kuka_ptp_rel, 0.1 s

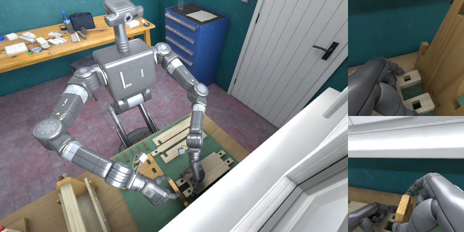R joints 92 43 -95 74 114 -30 33, 653 -148 202, 0 72 -69, 100 0 0, 36, tips 15 11 124, 14 79 125, 6 45 63, -10 43 56, -22 42 51. L joints 69 11 -77 59 53 -38 65, 650 -62 52, 0 -55 -84, -100 0 0, 56, tips 15 1 125, 15 -94 127, 6 -45 63, -10 -43 56, -22 -42 51. Torso joints 286. Base. Camera 831 -284 880, -52 39 -75, 59 81 1

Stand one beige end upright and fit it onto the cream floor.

R: GRIP(21.4)
L: PTP_REL {A1 0.10, A2 -0.45, A3 0.04, A4 -0.55, A5 0.10, A6 0.03, A7 -0.17}
L: GRIP(41.3)
